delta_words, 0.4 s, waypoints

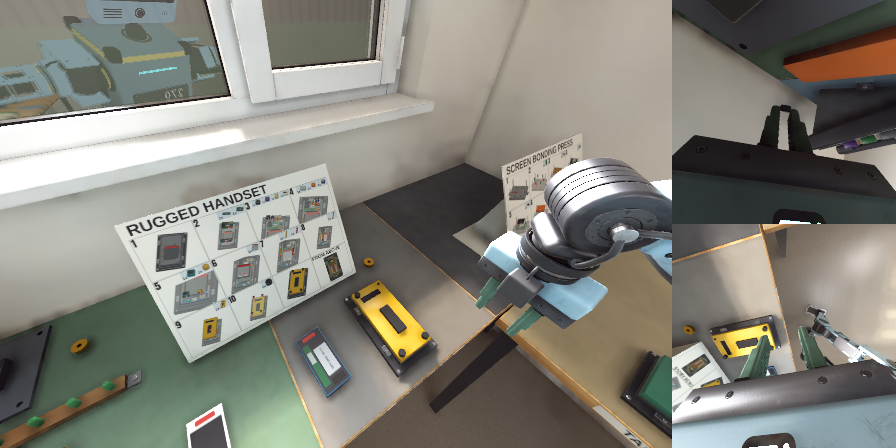R 251 346 186, -1 100 1, 53 1 -85, 40. L -747 456 133, -82 54 18, -22 0 -98, 13. Base. Head -3 41. Camera 536, 0 66 75, 100 0 0

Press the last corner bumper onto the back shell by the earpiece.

R right 52 up 32 tipaway 0 close 1 L right 110 up 50 away 10 tipnear 8 cw 13 tipright 7 close 13 B500500501
